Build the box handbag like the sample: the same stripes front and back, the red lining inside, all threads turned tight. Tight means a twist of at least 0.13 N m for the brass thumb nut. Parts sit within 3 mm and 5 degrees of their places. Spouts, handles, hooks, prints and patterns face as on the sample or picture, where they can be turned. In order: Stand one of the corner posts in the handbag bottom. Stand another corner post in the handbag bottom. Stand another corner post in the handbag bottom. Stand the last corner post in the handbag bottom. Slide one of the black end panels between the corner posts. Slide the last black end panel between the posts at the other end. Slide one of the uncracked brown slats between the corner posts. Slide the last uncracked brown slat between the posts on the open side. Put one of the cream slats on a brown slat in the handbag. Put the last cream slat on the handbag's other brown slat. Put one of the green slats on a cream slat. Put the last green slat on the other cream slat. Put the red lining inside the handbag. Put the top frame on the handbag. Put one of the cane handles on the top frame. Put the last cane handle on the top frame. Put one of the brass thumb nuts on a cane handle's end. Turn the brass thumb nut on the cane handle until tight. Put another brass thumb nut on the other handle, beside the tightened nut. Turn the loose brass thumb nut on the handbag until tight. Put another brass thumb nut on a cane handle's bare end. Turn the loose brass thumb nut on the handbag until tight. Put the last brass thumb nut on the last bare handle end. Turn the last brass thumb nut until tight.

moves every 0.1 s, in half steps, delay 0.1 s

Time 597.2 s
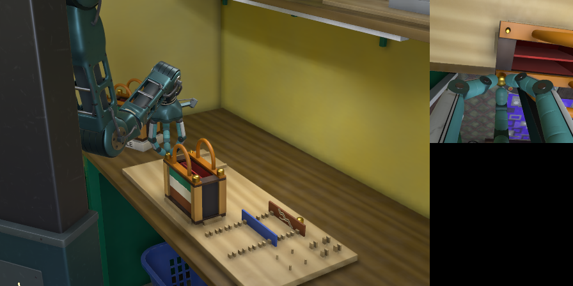C523 R464660614500600499531499405013t500485653i513507652m487507652e437619543

R502500501502382500500
R501506504502382500500
R500510502500434500500
R500512500500528500500
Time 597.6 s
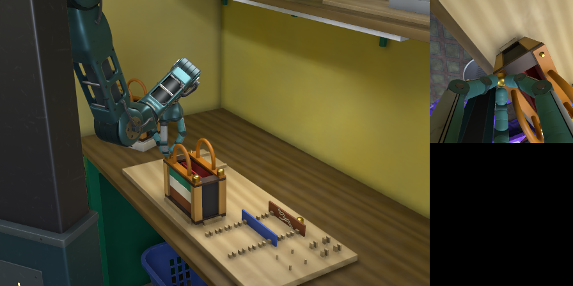C523 R464661614500600500587500450012t500486652i512507652m487507652e444617551

R500512498500594500500i501500500
R500508498500616500500
R500506498500620500500
R500502498500622500500m500500501
